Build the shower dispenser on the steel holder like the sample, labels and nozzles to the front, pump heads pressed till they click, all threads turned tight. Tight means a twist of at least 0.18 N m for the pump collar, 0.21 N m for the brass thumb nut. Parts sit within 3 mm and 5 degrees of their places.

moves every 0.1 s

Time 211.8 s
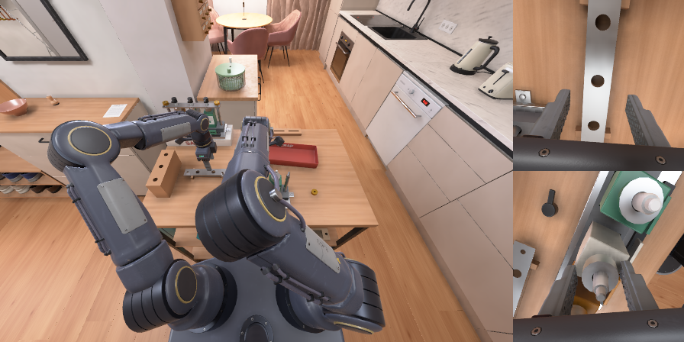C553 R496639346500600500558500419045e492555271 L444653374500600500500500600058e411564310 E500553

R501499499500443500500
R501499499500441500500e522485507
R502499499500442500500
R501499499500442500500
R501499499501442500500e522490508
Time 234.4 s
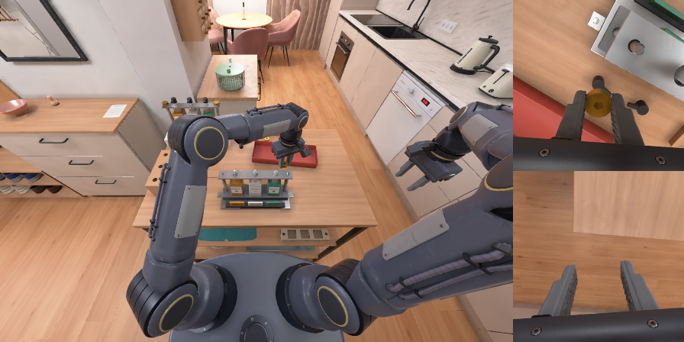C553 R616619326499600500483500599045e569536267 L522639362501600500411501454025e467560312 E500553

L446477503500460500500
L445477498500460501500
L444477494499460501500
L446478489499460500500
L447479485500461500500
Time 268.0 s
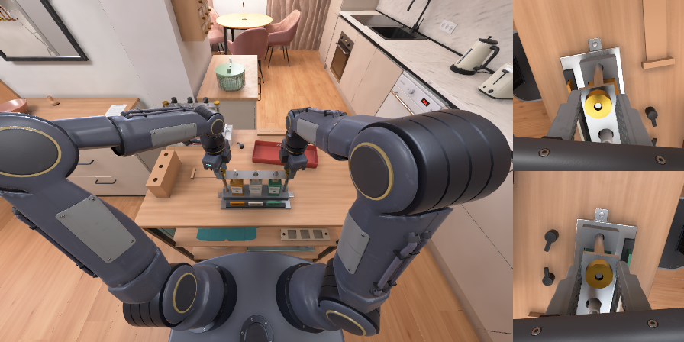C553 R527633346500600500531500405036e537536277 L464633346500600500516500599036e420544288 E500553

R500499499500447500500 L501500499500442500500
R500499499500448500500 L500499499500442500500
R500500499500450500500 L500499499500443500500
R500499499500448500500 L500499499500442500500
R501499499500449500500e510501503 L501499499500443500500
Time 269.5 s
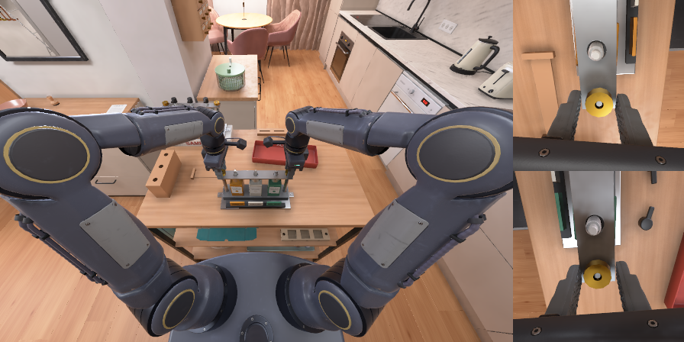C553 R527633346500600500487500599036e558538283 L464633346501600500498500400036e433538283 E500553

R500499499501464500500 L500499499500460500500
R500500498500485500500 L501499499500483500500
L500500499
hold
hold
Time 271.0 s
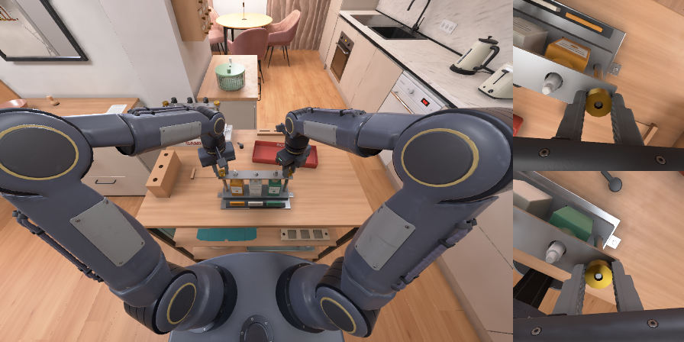C553 R527633346500600500588500547027e552537281 L464633346500600500402500479025e428540285 E500553

R500499499500552500500 L500500499501558500500
R500499499500552501500e484499497 L499500499500559499500
R500499499500551501500 L499500499500557499500
R500499499500552500500 L499500499501557500500
R500499499500552500500 L499500499501557500500
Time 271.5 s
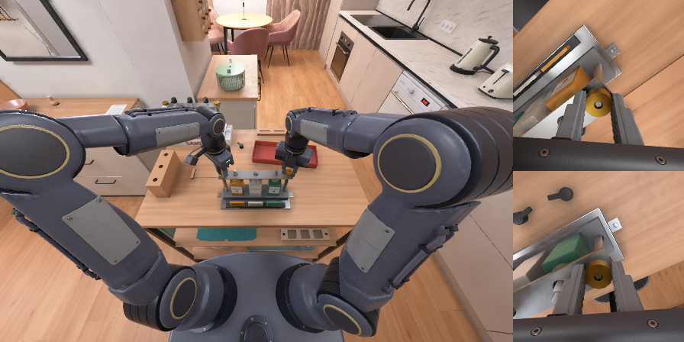C553 R527633346500600500588500453027e544536279 L464633346500600500436500577025e424542287 E500553

R500499499500552500500 L499500499500558500500
R500499499500553500500 L499500499500559500500
R500499499500552500500 L499500499500557500500
R500499499500551500500 L499500499500556500500e489507505
R500499499500552500500 L499500499500558500500
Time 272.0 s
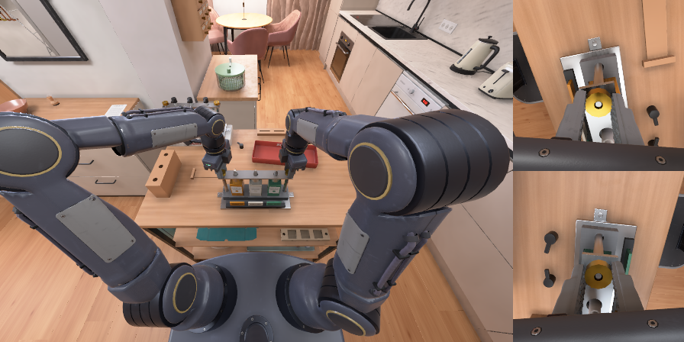C553 R527633346500600500509500400027e535536277 L464633346500600500539500592025e419544289 E500553

R500499499500552500500 L499500499500559500500
R500499499500551500500e474504497 L499500499500557500500
R500499499500553500500 L499500500500558500500
R500499499500552500500 L499500500500557500500
R500499499500552500500 L499500500500558500500
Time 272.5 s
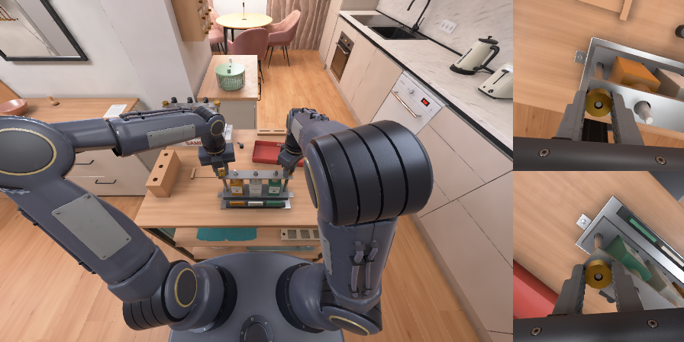C553 R527633346500600500422500438027e522539276 L464633346500600500600500507025e414548291 E500553

R500499500500535500500 L499500500500540500500
R500499500500515500500 L499500500500517500500
hold
hold
L500499499500500500500
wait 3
R500499500500499500510 L500499499500499500511
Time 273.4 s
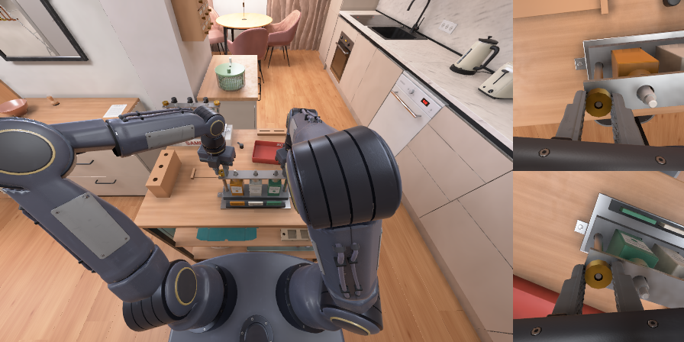C553 R527633346500600500409500457027e517540275 L464633346500600500598500481025e412549292 E500553

R500499500500499500509
L500499499500500500500
hold
R500500498500495500500 L501500499500496500500
R501500498500476500500 L501500499500475500500
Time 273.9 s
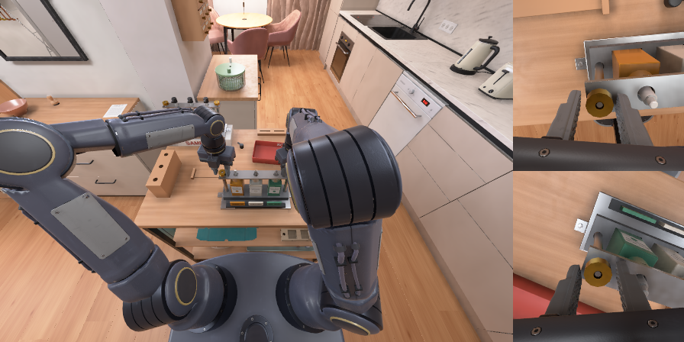C553 R527633346500600500411500455036e518540275 L464633346500600500599500484036e413549292 E500553

R501500498500455500500 L500499499500454500500
R501499499501446500500 L501499499500446500500
R501499499500444500500 L501499499500444500500
R500499499500444500500 L500499499500444500500
R500500499500443500500 L500499499500444500500
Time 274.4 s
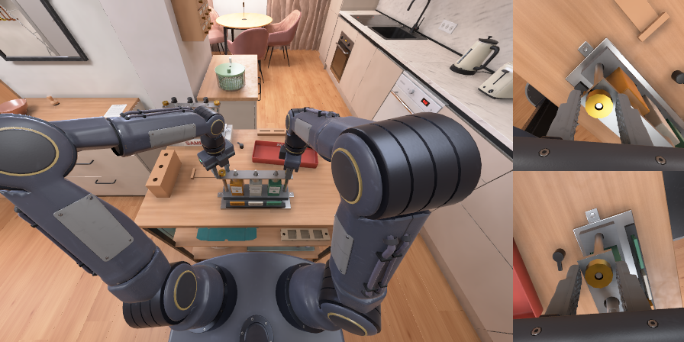C553 R527633346500600500487500401036e532537277 L464633346501600500569500573036e417545290 E500553

R501500499500444500500 L500499499500444500500
R501499499500443500500 L501499499500443500500
R500499499500443500500 L501500499500443500500
R500499498500443500500 L500500499500443500500
R500499498500444500500 L500499499500443500500
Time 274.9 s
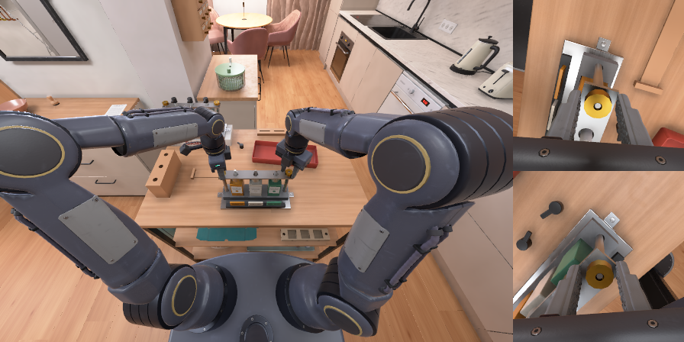C553 R527633346500600500581500441036e543536279 L464633346501600500469500595036e422543287 E500553

R500499499500444500500e512501503 L500499499500443500500
R500500499500444500500 L500499499499444500500
R500500499500444500500 L500499499499444500500
R501499499500444500500 L500499499500444500500
R501499499501443500500 L500500499500443500500
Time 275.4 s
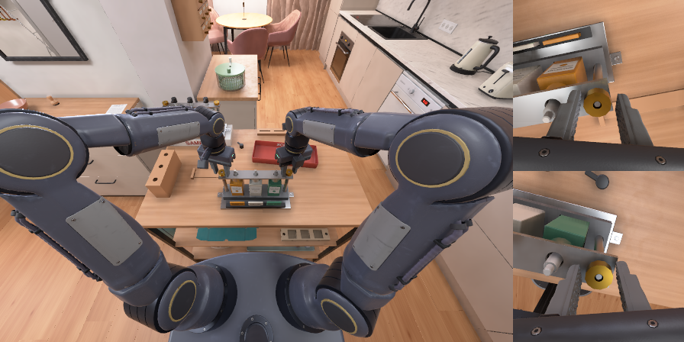C553 R527633346500600500591500542036e551537281 L464633346500600500402500519036e426541285 E500553

R500499499501443500500 L500500498500443500500
R500500499500443500500 L501499499500443500500
R500500499500444499500 L500499499500444500500
R500499499500444499500 L500500499500444500500
R500499498500443500500e506502503 L500500499500443500500
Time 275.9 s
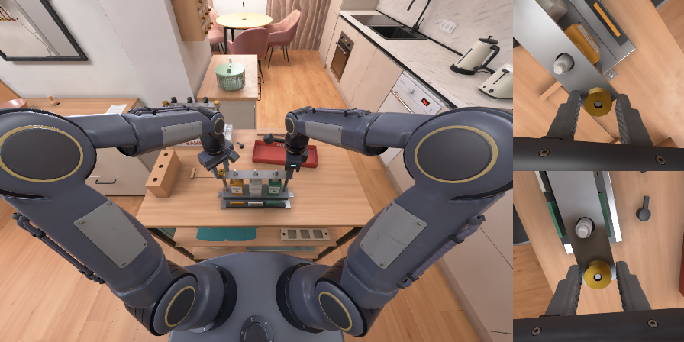C553 R527633346500600500505500600036e557538283 L464633346500600500437500422036e431539284 E500553

R500500499500448500464 L500499499500448500464
R500500499500468500500 L500499499500468500500
R500499499500488500500 L500499499500488500500
hold
L500499499
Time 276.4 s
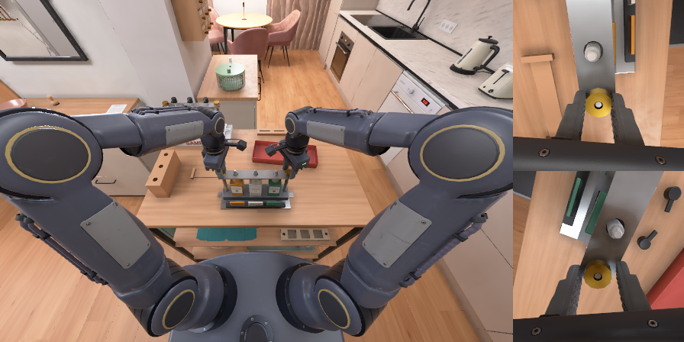C553 R527633346500600500456500590036e559539283 L464633346500600500482500402025e433538283 E500553

hold
hold
hold
hold
hold
R500500500501504500500 L500499499500504500500
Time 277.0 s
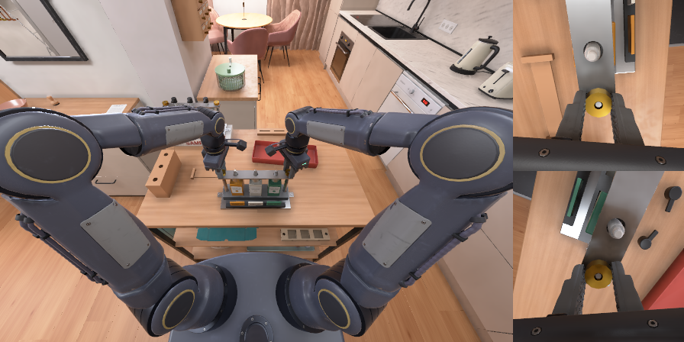C553 R527633346500600500456500590027e559538283 L464633346500600500482500402025e433538283 E500553

R500500500501523500500 L500499499500523500500
R500500500500544500500 L500499499500543500500
R500500500500554500500 L500499499500552500500
R500500500501557500500 L500499499500555500500
R500500500501556500500 L500499499500554499500
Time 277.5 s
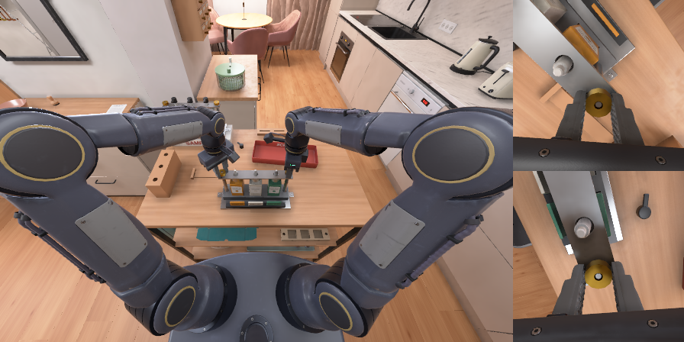C553 R527633346500600500530500595027e555538282 L464633346500600500420500440025e430539284 E500553

R500500499501557500500 L500499499500555499500e488504504
R500500499501556500500 L500499499501554500500
R500500499501556500500 L499499499501553500500
R500500499501555500500e484498497 L499499499500553499500
R500500499500555500500 L499499499500554500500
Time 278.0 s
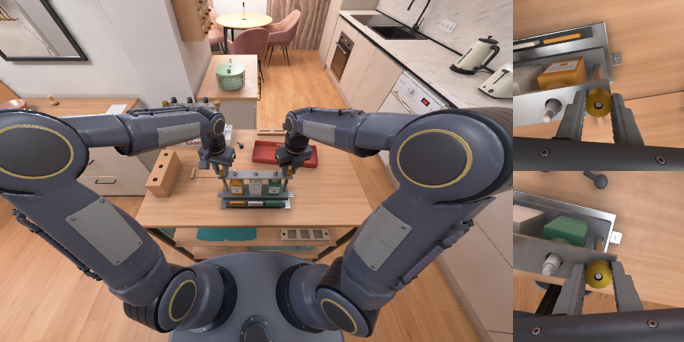C553 R526633346500600500598500521027e549536280 L464633346500600500407500536025e425541286 E500553

R500500499500556500500 L499499499500555500500
R500500499500556500500 L499499499500555500500
R500500499500556500500 L499499499500554500500
R500500499500556500500 L499499499500554500500
R500500499500555500500e480501496 L499499499500554500500
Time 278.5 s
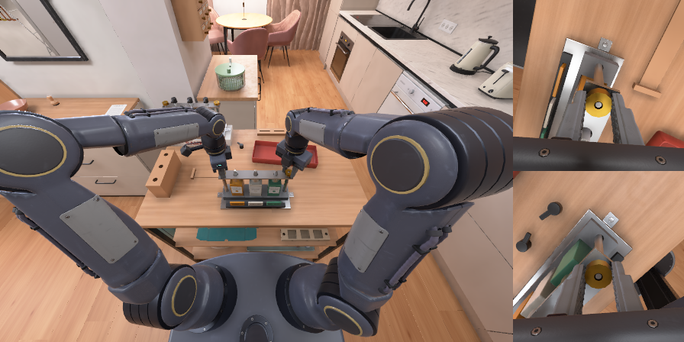C553 R527633346500600500566500425027e541536278 L464633346500600500484500599025e421543288 E500553

R500500499500555500500 L499499499500554500500
R500500499501555500500 L499499499500553500500
R500500499501556500500 L499499499500554500500
R500500500500556500500 L499499500500555500500
R500500500500554500500 L499499500500553500500
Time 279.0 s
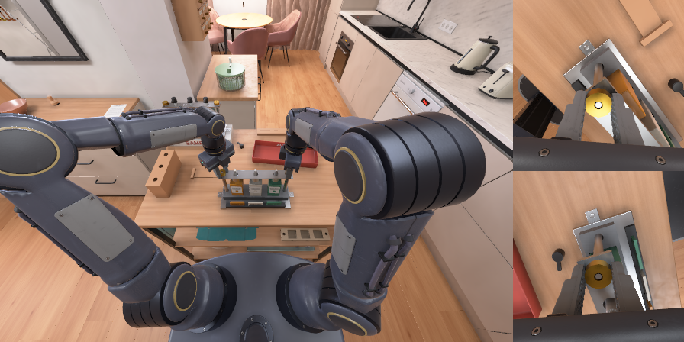C553 R527633346500600500468500405027e529537277 L464633346500600500575500566025e417546290 E500553

R499500500501546500500 L499499500500546500500
R500500500501537500500 L499499500500537500500
R500500500500533500500e480505499 L499499500500533500500
R500500500500531500500 L499499500500530500500
R500500499500519500500 L499499500500519500500
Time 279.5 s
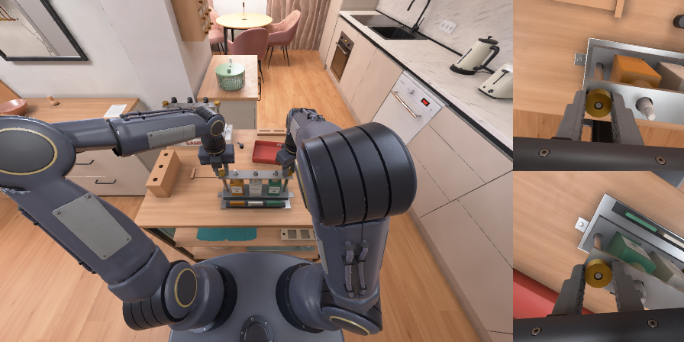C553 R527633346500600500413500450027e519540276 L464633346500600500600500502025e414548292 E500553

R500500499501507500500 L499499499501508500500
hold
L499499499
R500500498500501500500
R500500498500507500500
